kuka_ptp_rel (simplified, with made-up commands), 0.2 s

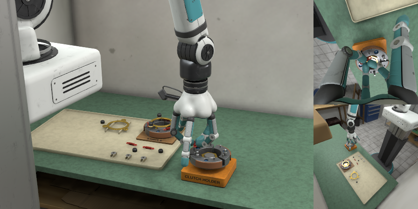R joints 15 52 110 1 17 42, 507 -120 83, 0 1 -100, 53 -85 0, 6, tips 0 -10 132, 100 -33 140, 7 9 133, -7 9 133, -96 -31 142. Torso joints 858. Base. Camera -559 -677 667, 79 49 -37, 52 -85 -2

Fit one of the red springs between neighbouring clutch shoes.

PTP_REL {A1 0.19, A2 0.55, A3 -0.29, A4 0.06, A5 -0.26, A6 -0.25}
GRIP(0.0)
